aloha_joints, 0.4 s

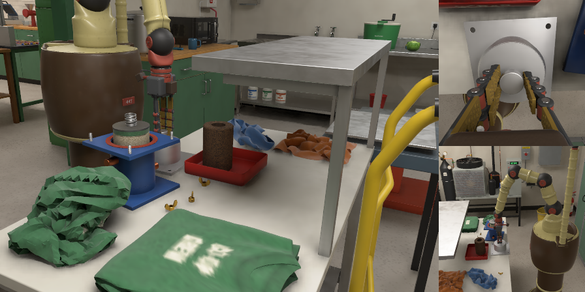R joints 15 23 45 95 1 17 -25, 486 -121 105, -1 0 -100, 16 -99 -1, 34. Torso joints 363. Camera 1329 -1020 483, -54 78 -33, 82 57 3
[0.263, 0.395, 0.784, 1.667, 0.011, 0.299, -0.433, 0.26, 0.363]

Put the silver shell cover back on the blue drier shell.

[0.261, 0.244, 0.730, 1.758, -0.002, 0.406, -0.361, 0.00, 0.364]
